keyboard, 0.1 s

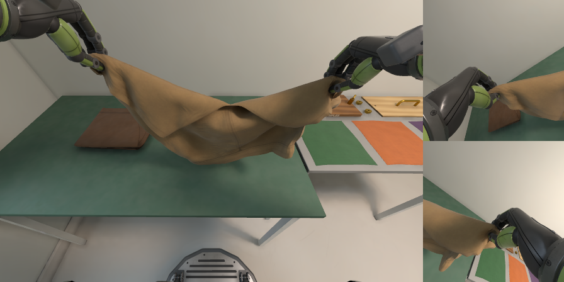R 261 179 315, -1 93 37, -5 -37 93, 3, tips 16 45 122, 21 64 125, 4 61 126, -13 57 122, -28 59 110. L -215 128 314, 0 91 41, 0 41 -91, 1, tips 18 -41 123, 22 -59 127, 4 -55 126, -13 -48 122, -28 -49 109. Base. Head 0 48. Camera 1312, 0 74 67, 100 0 0

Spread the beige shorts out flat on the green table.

R> f11 s1 k2 x3 L> d1 f8 s1 k1 x1
